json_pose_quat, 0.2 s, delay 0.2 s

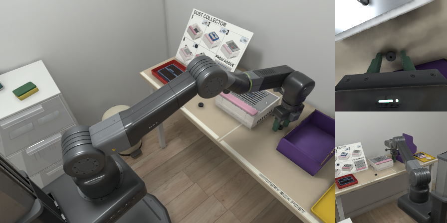R 750 -322 15, 0 0 -100, 94 -34 0, 46. Camera 25 -478 765, 43 55 -72, 73 -68 -7
{"arm": {"position": [0.750, -0.322, 0.015], "rotation": [0.001, -0.820, -0.573, 0.002], "gripper": 0.046}}

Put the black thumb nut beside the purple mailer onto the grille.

{"arm": {"gripper": 0.010}}
